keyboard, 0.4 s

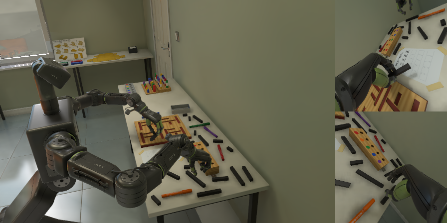R 87 736 954, 1 100 1, 82 -2 57, 27, tips 15 26 124, 24 68 125, 6 68 126, -10 40 66, -21 39 60. L -116 737 1318, 13 99 -3, -89 13 44, 10, tips 15 -34 124, 24 -58 125, 7 -59 125, -10 -42 56, -22 -42 51. Base. Camera 832, -3 42 91, 100 7 0

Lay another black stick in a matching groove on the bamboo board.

R> a1 f18 w1 L> a9 f1 w97 q14 l2 x10
